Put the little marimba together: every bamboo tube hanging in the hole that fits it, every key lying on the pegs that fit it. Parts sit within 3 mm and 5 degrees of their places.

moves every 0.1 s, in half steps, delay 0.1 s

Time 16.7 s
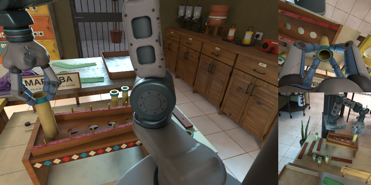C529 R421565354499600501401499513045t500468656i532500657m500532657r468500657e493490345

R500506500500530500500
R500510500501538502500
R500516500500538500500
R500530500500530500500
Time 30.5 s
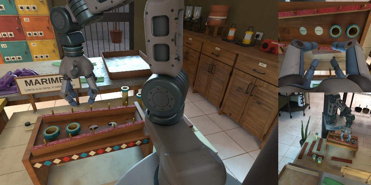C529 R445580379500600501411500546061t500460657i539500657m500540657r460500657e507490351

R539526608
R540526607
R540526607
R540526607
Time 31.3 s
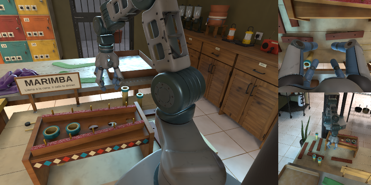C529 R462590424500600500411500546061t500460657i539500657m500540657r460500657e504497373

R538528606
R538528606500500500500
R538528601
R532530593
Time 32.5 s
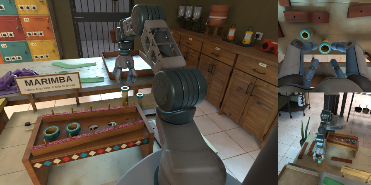C529 R476605462500600500411500546061t500460657i539500657m500540657r460500657e503517398

R500522500
R499542498
R499544498
R500534500
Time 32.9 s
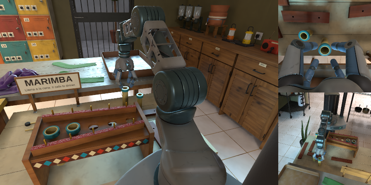C529 R476609461500600500411500546061t500460657i539500657m500540657r460500657e502518399

R500522500
R500514500
hold
R500502500
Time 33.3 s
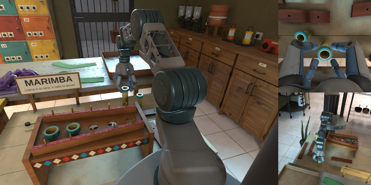C529 R476615461500600500411500546061t500460657i539500657m500540657r460500657e502520401

hold
R500500500
hold
Rt500511500i490500500m500488500r511500500
hold
Rt500510500i490500500r510500500
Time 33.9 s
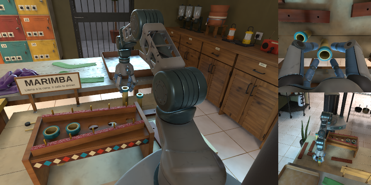C529 R476615461500600500411500546051t500465657i535500657m500535658r464500657e502521401

Rt500503499i495500499m500495498r505500499
Rt500506497i490500496m500489495r510500496
Rt500511495i484500493m500482492r516500493
R500490500r516500493
R500472500
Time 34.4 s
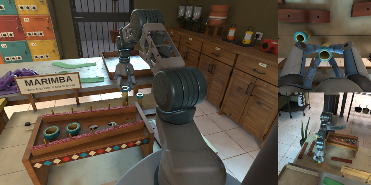C529 R476615461500600500411500546039t500471656i529500656m500529657r471500656e502521401

R498448496
R498426490500498500500
R496412476500494500500e514458468
R490406458500492500500e516450456
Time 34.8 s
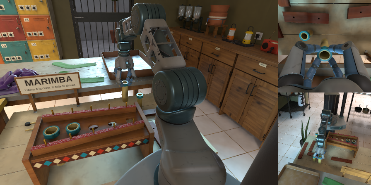C529 R476603460500600500411500545039t500471656i529500656m500529657r471500656e502516398

R488408442500492500500
R484416428499492498500
R482428418499492498500
R480436410498492501500
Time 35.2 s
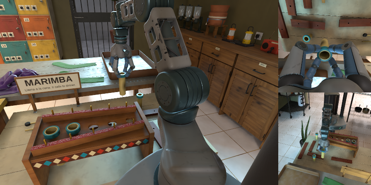C529 R473585447500600501408500540039t500471656i529500656m500529657r471500656e505505387

R480442406498492501500
R479448402497490499500
R478450400497490499500
R478452400497492499500
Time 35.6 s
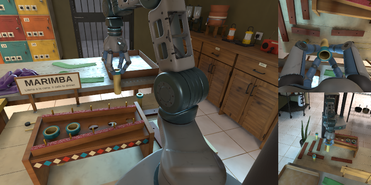C529 R469573428500600501406500534039t500471656i529500656m500529657r471500656e509495372

R478452400498492501500
R477452399498490501500
R477450399497490499500
R478450400497492499500
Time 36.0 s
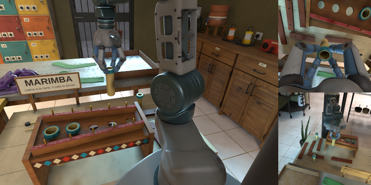C529 R464563408500600501404499528039t500471656i529500656m500529657r471500656e514490358

R476452401499492498500
R477454399499492498500
R476464397497492499500e525500473
R476476395498490501500
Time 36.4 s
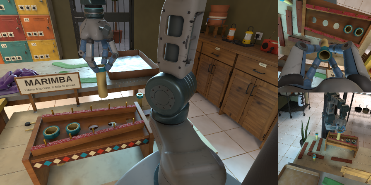C529 R460553387500600501403500523039t500471656i529500656m500529657r471500656e519489347

R479506402498490501500
R479542413497492499500
R483570437497492499500
R491578465498492501500
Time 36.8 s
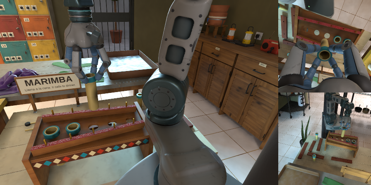C529 R456557368500600500401500517039t500471656i529500656m500529657r471500656e523490344

R497568484498494501500
R499550494
R499530498500498500500
hold
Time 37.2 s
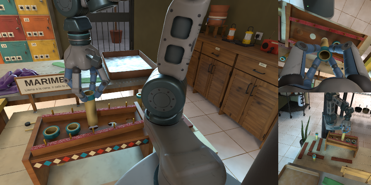C529 R455570365500600500401500513039t500471656i529500656m500529657r471500656e522489344

R500502500
hold
hold
R500510500
R500520500500502500500
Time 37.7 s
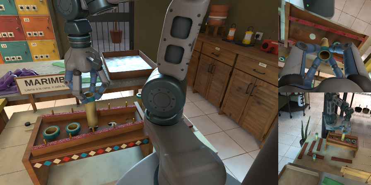C529 R455571365500600500401500513039t500471656i529500656m500529657r471500656e522489345

R498520501500516500500
R498514501500530500500
R500512500500538500500
R500516500500538500500
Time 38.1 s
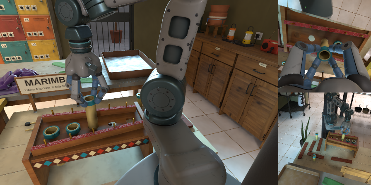C529 R455575365500600500404500527039t500471656i529500656m500529657r471500656e521489345

R500530500500530500500
R500544500500522500500
R500558500500512500500
R500564500
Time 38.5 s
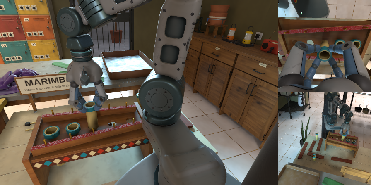C529 R454582365501600500411500545039t500471656i529500656m500529657r471500656e518489345

R502568499
R502566499
R500556500
R500542500e478502519
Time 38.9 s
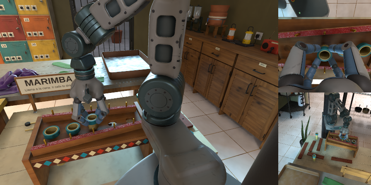C529 R455596365501600500411501546039t500471656i529500656m500529657r471500656e511489347

R500526500
R503514501
R500506500
hold
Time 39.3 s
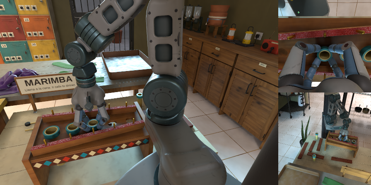C529 R455601365500600500411500546039t500471656i529500656m500529657r471500656e507489349

hold
Rt500507497i488500495m500488495r512500495
Rt500502500i496500499m500496499r504500499
Rt500499500i501500500m500501500r499500500
Rt500497500i503500500m500503500r497500500
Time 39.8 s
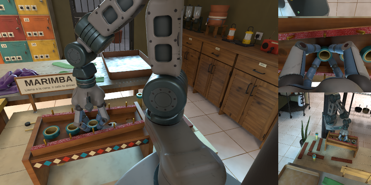C529 R455601365500600500411500546040t500471656i529500656m500529657r470500656e507489349

Rt500495500i505500500m500505500r495500500
Rt500493500i507500500m500507500r493500500
Ri506500501
Rr496500501
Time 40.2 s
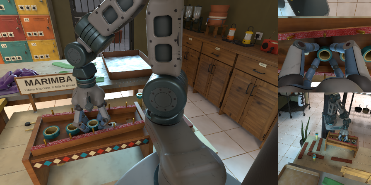C529 R455601365500600500411500546052t500464657i535500657m500536657r464500657e507489349

R500496500t500499501
R500478500
R503454501
R512430501
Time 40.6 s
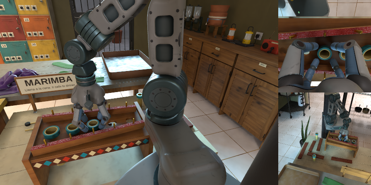C529 R455598365500600500411500546057t500462658i538500657m500538657r462500658e509489349

R528418503
R555424506
R580442508
R599468511t500499500
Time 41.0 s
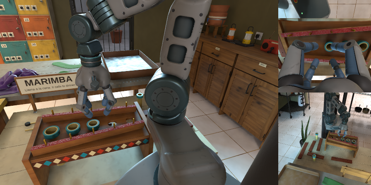C529 R463583366500600500411500546057t500462658i538500657m500538657r461500658e523489345

R606490512e602512484
R610508511e597506488
R610518511e589502483
R608522512e578500474
